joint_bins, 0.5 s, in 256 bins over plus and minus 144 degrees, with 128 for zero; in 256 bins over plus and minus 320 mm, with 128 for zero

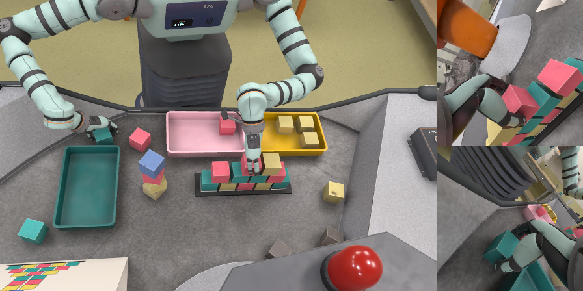R joints 7 76 -8 112 133 -87 -60, 354 -340 37, 0 0 -100, -22 98 0, 51, tips 12 7 105, 17 71 106, 3 71 105. L joints 73 35 -47 101 68 -117 88, 602 78 145, 4 20 -98, -99 17 0, 46, tips 12 -8 104, 18 -67 106, 3 -67 106. Torso joints 125. Base. Camera 1037 -256 1031, -49 24 -84, 25 96 13

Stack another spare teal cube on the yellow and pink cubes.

128 128 128 128 128 128 128 91 129 142 123 128 119 126 128 122 126 128 128 128 128 128 128 128 194 128 132 128 128 124 128 128 124 128 128 128 128 128
